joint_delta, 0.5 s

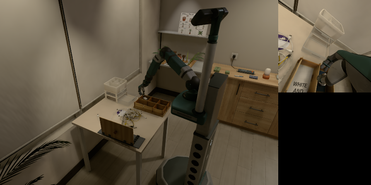R joints 17 56 96 0 0, 623 -154 139, -15 4 -99, 95 -28 -15, 21, tips 15 29 124, 23 64 126, 7 65 125. Torso joints 756. Base. Camera -329 1239 1151, 50 -70 -51, -82 -58 0

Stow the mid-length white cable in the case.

R372513407751504498t500501499i500499500m500499500 B500500500
